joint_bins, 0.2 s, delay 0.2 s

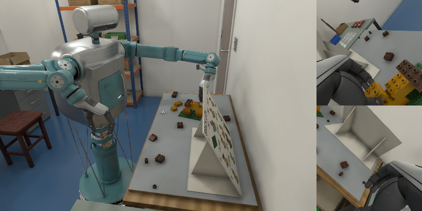R joints 59 110 -45 137 90 -50 21, 373 -370 226, 0 -1 -100, 97 26 0, 43, tips 15 18 125, 21 76 125, 4 76 125. L joints 89 29 -75 48 113 -81 -76, 609 204 135, 0 -1 -100, 0 100 -1, 26, tips 16 -26 124, 21 -67 125, 4 -66 126. Torso joints 271. Base. Camera 855 -857 659, -40 79 -47, 90 43 -4

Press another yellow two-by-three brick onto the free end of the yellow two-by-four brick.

128 128 128 128 128 128 128 115 128 128 128 128 128 128 128 128 128 128 129 128 130 128 129 129 30 128 128 128 128 128 128 128 128 128 128 128 128 128
